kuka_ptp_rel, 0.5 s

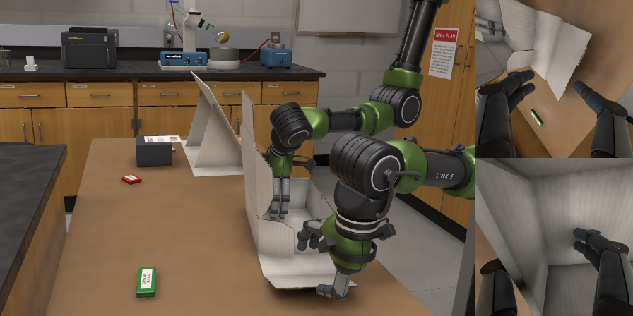R joints -28 7 87 -39 -111 -68, 469 -97 21, 5 -3 -100, 3 100 -3, 60, tips 0 -39 145, 12 37 147, -12 38 146. L joints 22 3 99 4 -102 -98, 473 272 69, 16 -67 -72, -16 70 -69, 60, tips 0 39 145, 12 -38 147, -12 -37 147. Torso joints 638. Base. Camera 692 947 464, -12 -95 -29, -99 11 3

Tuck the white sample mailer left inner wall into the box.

R: GRIP(67.9)
R: SET_index({index_x 0.0, index_y 1.2, index_z -0.4})
L: PTP_REL {A1 3.75, A2 0.83, A3 -5.96, A4 7.77, A5 2.23, A6 -3.17}
L: GRIP(59.2)
